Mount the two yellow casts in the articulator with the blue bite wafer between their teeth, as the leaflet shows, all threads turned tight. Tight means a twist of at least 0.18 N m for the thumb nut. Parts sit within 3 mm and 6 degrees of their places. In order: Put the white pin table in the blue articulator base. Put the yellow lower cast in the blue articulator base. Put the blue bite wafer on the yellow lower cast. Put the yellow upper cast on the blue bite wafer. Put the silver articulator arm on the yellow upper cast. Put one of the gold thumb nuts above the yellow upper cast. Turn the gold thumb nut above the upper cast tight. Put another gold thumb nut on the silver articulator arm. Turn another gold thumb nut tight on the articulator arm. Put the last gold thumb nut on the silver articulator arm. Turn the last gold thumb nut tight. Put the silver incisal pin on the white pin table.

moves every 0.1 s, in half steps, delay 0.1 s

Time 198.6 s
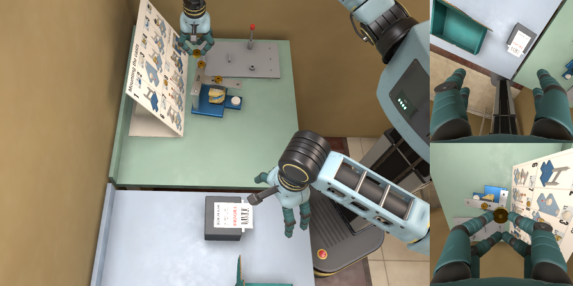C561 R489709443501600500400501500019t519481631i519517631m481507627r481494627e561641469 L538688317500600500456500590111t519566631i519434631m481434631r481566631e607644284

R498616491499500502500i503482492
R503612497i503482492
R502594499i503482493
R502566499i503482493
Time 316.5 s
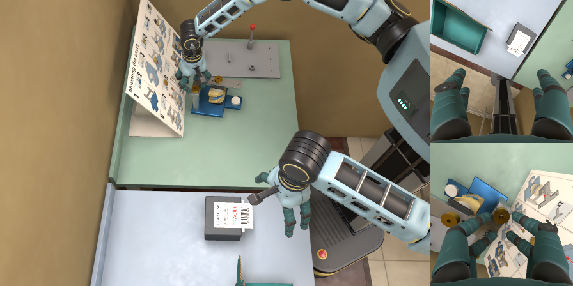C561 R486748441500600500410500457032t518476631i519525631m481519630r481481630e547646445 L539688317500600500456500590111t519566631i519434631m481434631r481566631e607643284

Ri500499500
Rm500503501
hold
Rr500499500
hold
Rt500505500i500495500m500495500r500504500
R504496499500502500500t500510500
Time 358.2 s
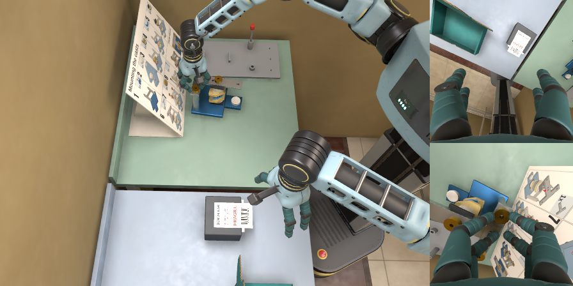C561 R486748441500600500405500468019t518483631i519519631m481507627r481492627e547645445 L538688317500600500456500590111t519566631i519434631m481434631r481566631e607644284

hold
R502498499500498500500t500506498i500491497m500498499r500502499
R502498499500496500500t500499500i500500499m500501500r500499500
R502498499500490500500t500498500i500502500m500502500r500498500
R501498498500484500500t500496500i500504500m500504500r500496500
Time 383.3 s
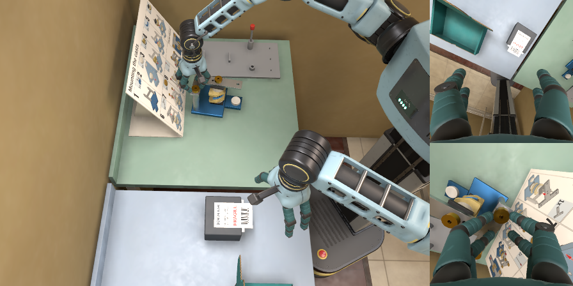C561 R486748441500600500407500463023t519481631i519520631m481519631r481481631e547645445 L539688317500600500456500590111t519566631i519434631m481434631r481566631e607643284

Rt500503499i500496499m500499500r500502500
Rt500508498i500489497m500494498r500507498
Rt500511496i500483494m500488495r500512494
Rt500512496i500482494m500487495r500513494
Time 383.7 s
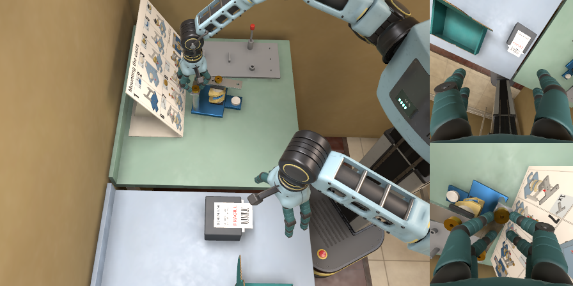C561 R486748441500600500405500469021t519482631i519519631m481516630r481485631e547645445 L539688317500600500456500590111t519566631i519434631m481434631r481566631e607643284

Ri500481493m500489495r500510495
Rt500512496m500494498
Rr500504498
Rt500509497i500486495m500497499r500503499
Rt500503499i500495498m500499499r500501499
R502496499500496500500t500499500i500501500m500501500r500499500
R502496499500490500500t500497500i500503500m500503500r500497500
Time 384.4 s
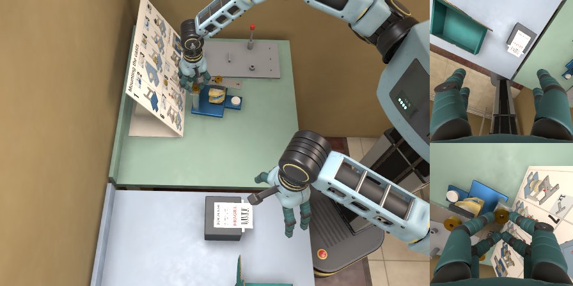C561 R486748441500600500405500469020t519482631i519519631m481507627r481493627e547645445 L539688317500600500456500590111t519566631i519434631m481434631r481566631e607643284

R501496498500484500500t500495500i500505500m500505500r500495500
R501498498502480501500t500494500i500506500m500511502r500489502
R501498498502480501500t500496500i500503500m500512503r500488503
R502498499500486500500i500501500m500511503r500489503
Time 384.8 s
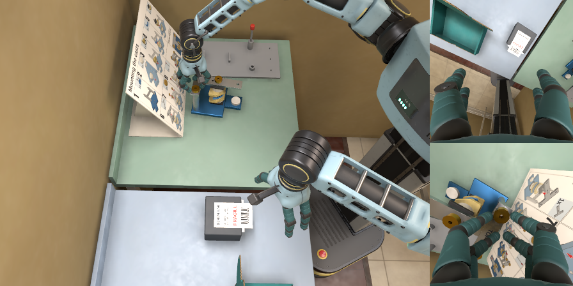C561 R486748441500600500408500461029t519478631i519523631m481511628r481489627e547646445 L539688317500600500456500590111t519566631i519434631m481434631r481566631e607643284

Ri500499500m500508502r500492503
hold
Rm500503501
hold
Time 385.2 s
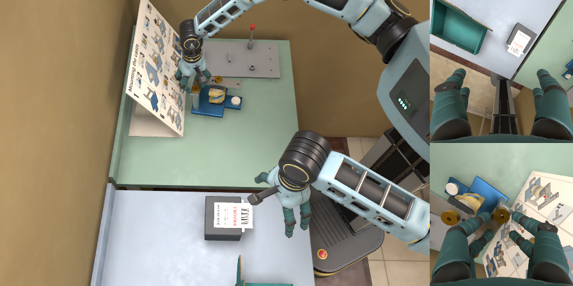C561 R486748441500600500410500456032t519476631i519524631m481523630r481477631e547646446 L539688317500600500456500590111t519566631i519434631m481434631r481566631e607643284

Rr500499500
hold
Rt500505500i500495500m500495500r500505500
R502498499499502502500
R504500499499506502500t500505500i500495500m500495500
R506500500500516500500t500505500i500495500m500495500r500505500
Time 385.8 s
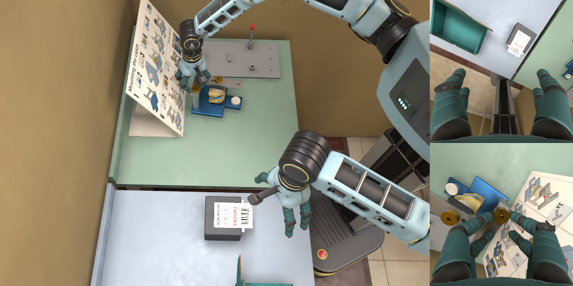C561 R486748441500600500410500457024t519480631i519520631m481519631r481481631e547646446 L539688317500600500456500590111t519566631i519434631m481434631r481566631e607643284

R508498500500524500500t499500500i500499500m500495500r500505500
R506498500502522501500t500504499i500493498m500495498r500506498
Rt500507497i500487495m500490496r500510496
R504498499t500511496i500482493m500487494r500514494
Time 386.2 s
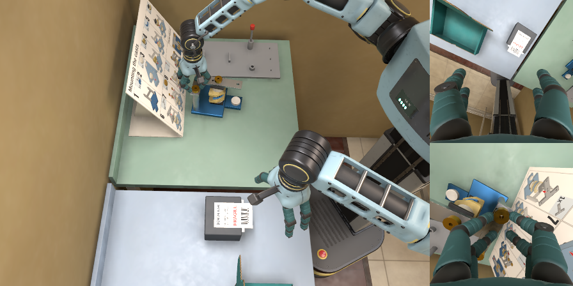C561 R486748441500600500405500468021t518481631i519519631m481514630r481487630e547645445 L539688317500600500456500590111t519566631i519434631m481434631r481566631e607643284

Rr500511495
Rt500511497i500482494m500492497r500508497
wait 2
R502496499500498500500t500505498i500491497m500498499r500502499
R502498499500496500500t500500499i500500499m500500499r500500499
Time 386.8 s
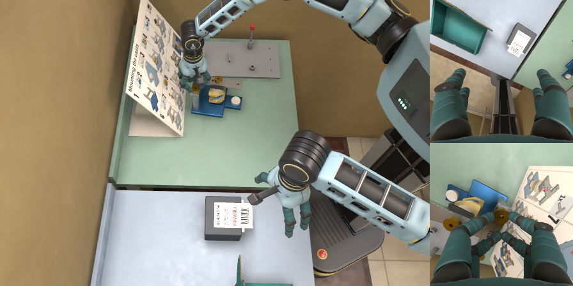C561 R486748441500600500405500468019t518482631i519518631m481507627r481494627e547645445 L539688317500600500456500590111t519566631i519434631m481434631r481566631e607643284

R502498499500490500500t500498500i500502500m500502500r500498500
R501498498500484500500t500496500i500504500m500504500r500496500
R501496498500480500500t500494500i500505500m500510502r500489502
R501498498500480500500t500494500i500505500m500512503r500487503
